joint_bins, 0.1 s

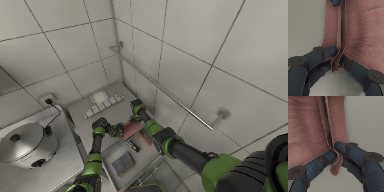R joints -20 34 46 1 -96 -13, 631 3 308, 31 28 -91, 80 45 41, 0, tips 0 -6 145, 12 5 148, -12 6 146. L joints 0 9 77 36 -95 12, 571 104 309, 50 -37 -78, -83 -47 -31, 0, tips 0 7 145, 12 -6 146, -12 -5 147. Torso joints 778. Base. Head -8 48. Camera 113 -10 1195, 66 -9 -75, -14 -99 0

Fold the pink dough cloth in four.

128 127 130 129 129 128 41 128 126 127 128 129 128 128 130 128 128 129 127 128 128 127 40 128 129 128 128 126 128 128 126 127 128 128 128 128 128 128
